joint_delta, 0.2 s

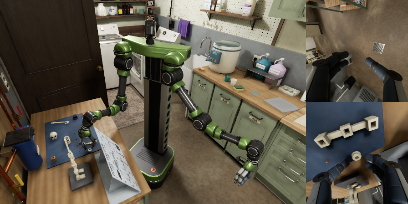R joints -2 8 103 -14 -77 -120, 591 -179 44, 19 35 -92, -64 75 16, 35, tips 0 -27 146, 12 26 147, -12 26 147. L joints 76 45 54 0 -90 -103, 329 834 102, 60 -17 -78, -65 46 -60, 40, tips 0 29 146, 12 -28 147, -12 -28 147. Torso joints 576. Base. Camera 1125 692 1069, -71 -43 -55, -52 85 2

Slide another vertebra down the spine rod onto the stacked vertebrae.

R492500473494525515483t500512500i500488500m500488500 L500500500500500500501t500499500i500500500m500500500 B500500500
